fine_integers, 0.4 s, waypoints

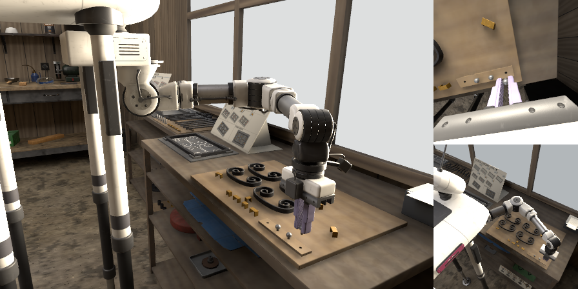R 438 -496 75, 1 0 -100, -2 -100 -1, 12. Base. Camera -26 -930 434, 47 84 -28, 87 -49 1
43769,-49649,7511,-31363,372,-117,1167,0,0,0

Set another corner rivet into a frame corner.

44363,-46543,13511,-31317,2087,-135,0,62,-60,-1
